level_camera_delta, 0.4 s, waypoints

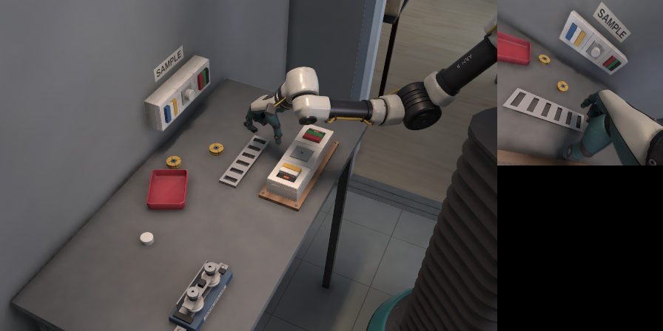R 40 956 1157, 1 100 0, -77 1 63, 57, tips 15 -3 124, 15 96 126, 7 44 75, -10 40 66, -21 39 59. Base. Camera 1042, 0 68 73, 100 0 0

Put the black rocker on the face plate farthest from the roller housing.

R469537608501524501501t500499500i500500500m500500500r500500500l500500500 B500500500
